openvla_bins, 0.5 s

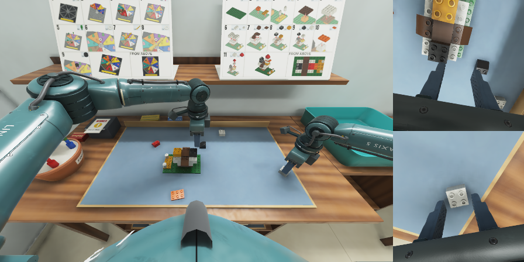R 370 145 526, 1 74 67, 79 -42 45, 41. L 3 35 534, 0 74 67, 3 -67 74, 41. Base. Head 0 42. Camera 511, 0 -74 -67

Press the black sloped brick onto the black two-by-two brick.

128 128 128 128 128 128 94 152 132 201 128 128 128 96 128 128 128 128 128
